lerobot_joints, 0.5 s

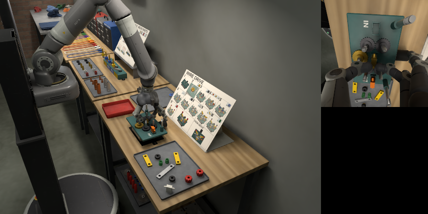R joints 18 38 -9 119 3 29 -43, 463 -200 93, -3 -1 -100, 100 1 -3, 7, tips 0 -18 158, 30 95 177, 0 12 161, -30 95 176. Torso joints 868. Base. Camera -6 -1231 863, 40 75 -52, 89 -47 1
{"j1.pos": 17.6, "j2.pos": 37.9, "j3.pos": -9.2, "j4.pos": 119.4, "j5.pos": 3.5, "j6.pos": 28.9, "j7.pos": -42.7, "grip.pos": 4, "thumb_x.pos": 0.0, "thumb_y.pos": -17.6, "thumb_z.pos": 158.1, "index_x.pos": 30.3, "index_y.pos": 95.0, "index_z.pos": 176.6, "middle_x.pos": 0.0, "middle_y.pos": 12.2, "middle_z.pos": 160.7, "ring_x.pos": -30.3, "ring_y.pos": 94.8, "ring_z.pos": 176.1, "t1.pos": 867.5, "forward.pos": 0.0, "left.pos": 0.0, "turn_left.pos": 0.0}

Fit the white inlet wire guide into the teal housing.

{"j1.pos": 24.4, "j2.pos": 34.3, "j3.pos": -8.6, "j4.pos": 117.1, "j5.pos": -0.4, "j6.pos": 36.2, "j7.pos": -53.8, "grip.pos": 13, "thumb_x.pos": 0.0, "thumb_y.pos": -22.8, "thumb_z.pos": 158.0, "index_x.pos": 30.3, "index_y.pos": 116.2, "index_z.pos": 163.6, "middle_x.pos": 0.0, "middle_y.pos": 20.4, "middle_z.pos": 160.4, "ring_x.pos": -30.3, "ring_y.pos": 112.9, "ring_z.pos": 166.1, "t1.pos": 867.0, "forward.pos": 0.0, "left.pos": 0.0, "turn_left.pos": 0.0}
